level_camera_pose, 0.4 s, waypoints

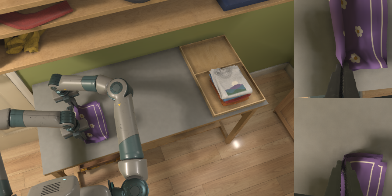R -429 1321 697, 8 100 4, 94 -8 33, 8. L -352 1320 496, 7 100 4, 92 -8 39, 3. Base. Camera 2191, -1 87 49, 100 1 0
R393830424508600504594492533008 L412830374507600504592492539003 B500500500

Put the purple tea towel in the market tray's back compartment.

R415799406500600508600500498006 L414799353500600506600500498000
